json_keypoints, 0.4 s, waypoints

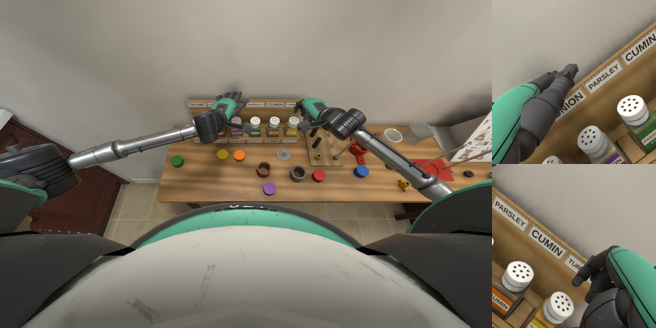R 492 -196 955, 30 15 -94, 93 17 32, 33, tips 15 14 124, 15 80 125, 6 44 74, -10 41 66, -21 39 60. L 490 44 956, 32 -13 -94, -93 16 -34, 26, tips 59 -102 75, 27 -141 100, 4 -146 110, -17 -138 105, -41 -117 91. Base. Head 0 63. Camera 66 0 1434, 44 0 -90, 0 -100 0
{"right": {"points": [456.8, -213.8, 1068.6, 467.7, -200.3, 946.9, 516.9, -191.3, 963.8], "thumb": [14.5, 13.9, 124.0], "index": [14.9, 79.8, 125.0], "middle": [6.3, 43.7, 73.8], "ring": [-9.6, 40.6, 66.4], "little": [-20.9, 39.2, 59.8]}, "left": {"points": [451.6, 59.1, 1068.8, 468.4, 47.6, 948.2, 511.3, 40.2, 963.8], "thumb": [59.0, -102.1, 74.9], "index": [26.6, -141.0, 100.2], "middle": [4.3, -145.8, 109.6], "ring": [-17.4, -137.5, 104.9], "little": [-41.1, -117.1, 90.6]}, "base": [0.0, 0.0, 0.000], "head": [-0.002, 1.100]}

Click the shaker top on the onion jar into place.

{"right": {"points": [458.1, -213.9, 1068.0, 468.7, -200.4, 946.3, 518.0, -191.4, 963.1], "thumb": [14.2, 14.0, 124.0], "index": [14.9, 79.1, 125.0], "middle": [6.3, 43.5, 73.3], "little": [-20.8, 39.2, 60.0]}, "left": {"points": [453.1, 58.9, 1067.7, 481.7, 45.4, 951.5, 500.3, 42.2, 958.2], "thumb": [28.2, -51.8, 84.4], "index": [17.3, -51.8, 125.8], "middle": [6.2, -43.7, 79.0], "ring": [-10.5, -40.5, 76.3], "little": [-24.2, -40.6, 75.0]}, "base": [0.5, -0.1, 0.000]}
